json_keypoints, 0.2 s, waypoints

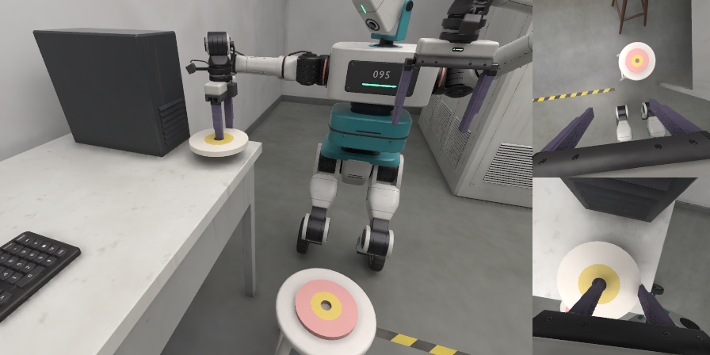R 342 -447 856, -1 0 -100, -100 -5 1, 73. L 418 98 984, 0 0 -100, 0 -100 0, 128. Camera 1083 -83 1191, -82 -25 -52, -30 96 1
{"right": {"points": [343.0, -447.3, 976.3, 388.7, -444.8, 856.0, 295.6, -449.2, 856.6]}, "left": {"points": [418.1, 97.9, 1104.1, 418.1, 23.9, 984.0, 417.9, 171.9, 984.1]}}

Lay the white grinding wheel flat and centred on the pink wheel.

{"right": {"points": [342.3, -446.3, 980.7, 384.4, -444.0, 860.9, 301.1, -447.9, 860.6]}, "left": {"points": [417.8, 98.5, 1104.0, 417.9, 24.5, 984.0, 417.7, 172.5, 984.0]}}
